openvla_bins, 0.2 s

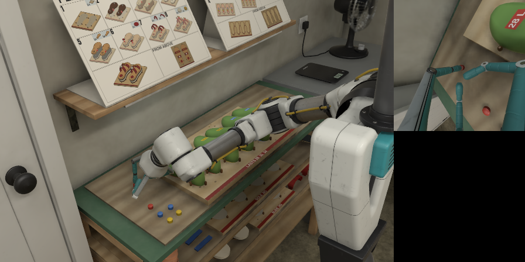R -193 161 1192, -45 43 78, 59 80 -10, 9, tips 0 0 200, 14 8 146, -14 8 146. Base. Camera 785, -5 -85 -53

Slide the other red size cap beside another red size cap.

128 132 131 128 128 128 14 128 128 128 128 128 128 128 128 128 128 128 128
